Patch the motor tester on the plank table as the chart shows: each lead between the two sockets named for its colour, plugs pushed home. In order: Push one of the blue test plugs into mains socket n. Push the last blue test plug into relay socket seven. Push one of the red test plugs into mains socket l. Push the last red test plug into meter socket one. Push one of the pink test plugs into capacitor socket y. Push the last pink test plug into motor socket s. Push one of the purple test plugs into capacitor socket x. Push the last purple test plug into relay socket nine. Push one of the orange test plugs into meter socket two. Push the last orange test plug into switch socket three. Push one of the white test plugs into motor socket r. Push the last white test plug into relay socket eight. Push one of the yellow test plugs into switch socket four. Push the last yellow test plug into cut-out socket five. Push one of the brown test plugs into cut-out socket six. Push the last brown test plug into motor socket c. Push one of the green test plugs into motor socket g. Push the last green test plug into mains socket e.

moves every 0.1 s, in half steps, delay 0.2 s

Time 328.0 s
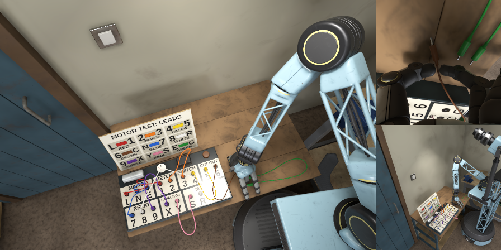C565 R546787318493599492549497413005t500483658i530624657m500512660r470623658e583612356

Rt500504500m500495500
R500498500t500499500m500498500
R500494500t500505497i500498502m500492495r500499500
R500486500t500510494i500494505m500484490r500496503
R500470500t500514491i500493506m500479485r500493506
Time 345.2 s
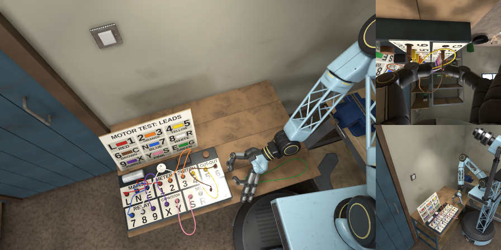C565 R538764311427560468535493407022t500476658i530625657m500521660r470622660e629620369

R521522499515500463500e388438441
R518522499513500464500e395448442
R518520499513500467500e401458443
R515518498513500471500e405466443
R514518496511500472500e404472441
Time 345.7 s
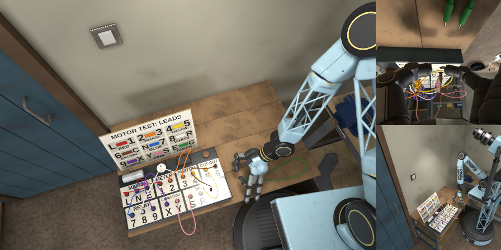C565 R545770312451584477533493406022t500476658i530625657m500521660r470622660e604602356

R515518498511500472500e402476438
R515516498511500472500e403480435
R512516497511500475500e405484431
R509512499509500480500e418490437
Re450494460
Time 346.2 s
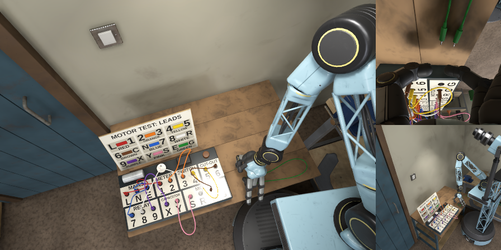C565 R550775312474595485532494405022t500476658i530625657m500521660r470622660e581596342

R502502499
R502502499501500497500
hold
hold
hold
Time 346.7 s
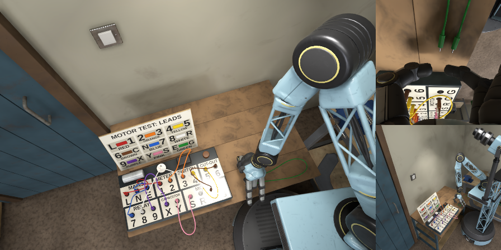C565 R552777312483598489531495405022t500476658i530625657m500521660r470622660e570594334

hold
Re494502506
R500502500e487502510
Re481504511
Re477502512
